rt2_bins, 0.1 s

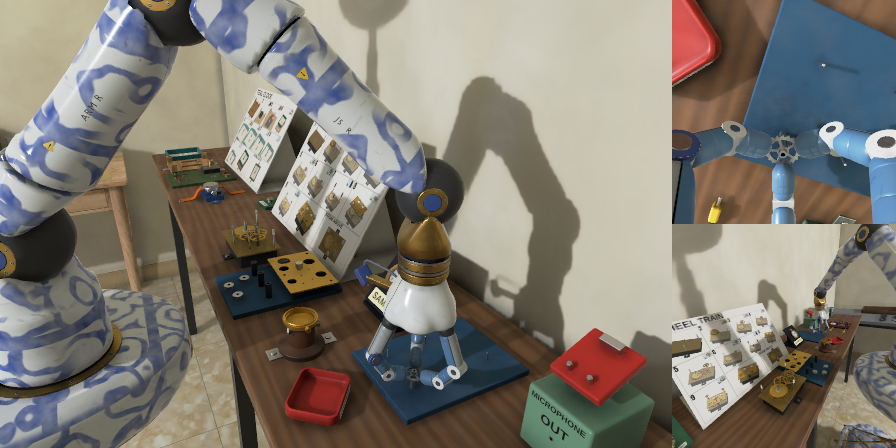R 480 -219 892, -1 0 -100, 99 -15 -1, 21, tips 0 -19 132, 16 9 133, -16 9 133. Base. Camera 189 -604 1303, 39 84 -38, 90 -43 -1

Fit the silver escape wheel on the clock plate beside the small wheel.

0 127 128 131 128 128 128 245 128 128 128 128 128 128 128 128 128 128 128 128
